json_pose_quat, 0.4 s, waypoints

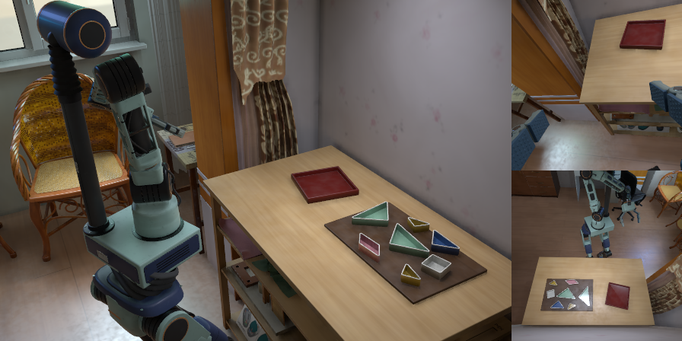R 279 208 341, 78 -4 -62, -10 -99 -6, 138. Base. Camera -702 -1068 1009, 65 60 -47, 66 -75 -5
{"arm": {"position": [0.279, 0.208, 0.341], "rotation": [0.004, -0.898, 0.056, -0.436], "gripper": 0.138}, "base": [0.000, 0.000, 0.000]}

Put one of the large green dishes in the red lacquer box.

{"arm": {"position": [0.305, 0.163, 0.324], "rotation": [-0.016, -0.918, 0.104, -0.383], "gripper": 0.098}}
